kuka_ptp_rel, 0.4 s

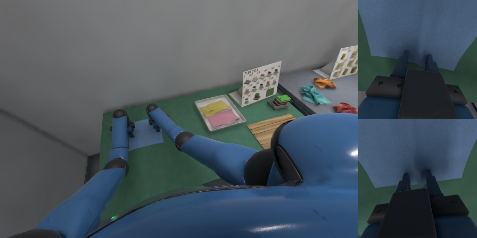R joints -22 38 48 0 -86 -68, 608 -6 818, 0 0 -100, 100 -1 0, 39. L joints -4 30 64 0 -94 -87, 612 184 828, 0 0 -100, -100 0 0, 42. Torso joints 697. Base. Head -17 54. Camera 100 -22 1613, 55 -17 -81, -30 -95 0

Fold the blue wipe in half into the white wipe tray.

R: PTP_REL {A1 0.21, A2 1.42, A3 -2.59, A4 0.01, A5 1.12, A6 -0.21}
R: GRIP(27.8)
L: PTP_REL {A1 0.02, A2 1.34, A3 -2.36, A4 0.01, A5 1.01, A6 -0.01}
L: GRIP(37.1)
